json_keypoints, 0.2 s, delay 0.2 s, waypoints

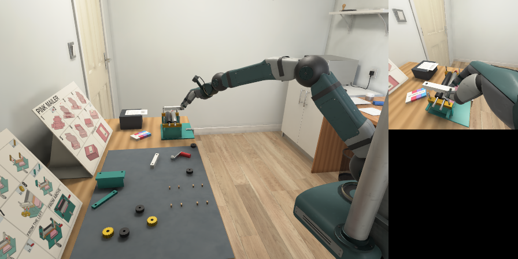R 700 408 162, 15 67 -73, 98 -22 0, 1, tips 16 35 124, 16 58 125, 7 45 63. Base. Camera -385 715 527, 87 -29 -39, -32 -95 1
{"arm": {"points": [682.3, 327.9, 249.0, 689.7, 410.5, 161.6, 710.6, 405.8, 161.6], "thumb": [15.7, 35.0, 124.0], "index": [15.9, 57.5, 125.4], "middle": [6.5, 45.4, 62.6]}, "base": [0.0, 0.0, 0.000]}

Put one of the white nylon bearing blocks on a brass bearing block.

{"arm": {"points": [687.7, 339.7, 223.0, 695.5, 423.1, 136.5, 715.5, 418.7, 136.5], "thumb": [18.2, 59.6, 113.6], "index": [20.8, 33.3, 114.0], "middle": [6.5, 45.3, 62.4]}, "base": [0.5, 0.0, 0.000]}
